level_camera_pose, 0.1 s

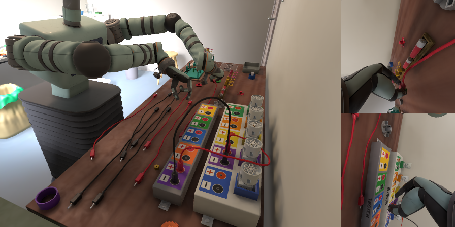R 37 309 631, 1 66 -75, 100 -2 0, 11, tips 13 22 104, 13 56 106, 5 36 62. L 221 386 983, -9 73 68, -99 2 -16, 2, tips 12 -29 104, 13 -49 106, 6 -38 53. Base. Camera 437, -1 51 86, 100 1 0
R509577408501566425600498500011t500500500i500500500m500500500 L555596496491573568401502484002t500500500i500500500m500500500 B500500500

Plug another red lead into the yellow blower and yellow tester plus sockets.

R509581408501566425600498500011m500500499 L548586494492572569401502487000t502488496i502513495
